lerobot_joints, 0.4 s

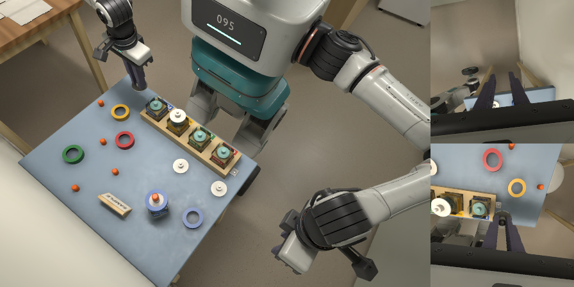R joints 90 59 -85 140 -82 94 -98, 272 -203 130, -7 -1 -100, 1 -100 1, 16. L joints 105 72 -95 105 -83 98 -57, 420 385 180, 0 0 -100, 100 1 0, 32. Torso joints 343. Base. Camera 608 272 800, -42 -22 -88, -60 79 9
{"right_j1.pos": 89.7, "right_j2.pos": 58.6, "right_j3.pos": -84.5, "right_j4.pos": 140.5, "right_j5.pos": -82.1, "right_j6.pos": 94.3, "right_j7.pos": -98.1, "right_grip.pos": 13, "left_j1.pos": 105.3, "left_j2.pos": 72.3, "left_j3.pos": -95.3, "left_j4.pos": 105.0, "left_j5.pos": -83.2, "left_j6.pos": 97.6, "left_j7.pos": -56.7, "left_grip.pos": 25, "t1.pos": 343.5, "forward.pos": 0.0, "left.pos": 0.0, "turn_left.pos": 0.0}

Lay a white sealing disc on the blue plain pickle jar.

{"right_j1.pos": 90.9, "right_j2.pos": 43.4, "right_j3.pos": -85.0, "right_j4.pos": 135.9, "right_j5.pos": -81.5, "right_j6.pos": 93.1, "right_j7.pos": -87.3, "right_grip.pos": 7, "left_j1.pos": 105.4, "left_j2.pos": 72.3, "left_j3.pos": -95.3, "left_j4.pos": 105.1, "left_j5.pos": -83.1, "left_j6.pos": 97.7, "left_j7.pos": -56.6, "left_grip.pos": 25, "t1.pos": 342.4, "forward.pos": 0.0, "left.pos": 0.0, "turn_left.pos": 0.0}
